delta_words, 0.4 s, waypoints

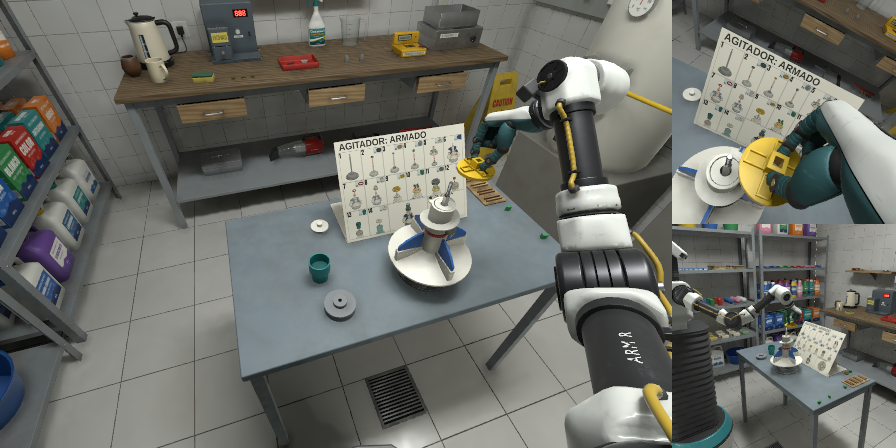R 311 381 591, -25 96 -8, -28 1 96, 8, tips 15 30 124, 16 61 125, 7 45 63, -10 43 56, -22 41 51. Base. Head -18 42. Camera 733, 0 70 72, 100 -1 0

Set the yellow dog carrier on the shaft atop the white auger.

R left 51 down 11 near 16 tipaway 1 ccw 1 close 8t501513497i502487496m500500500r500500500l501499501 B500500500
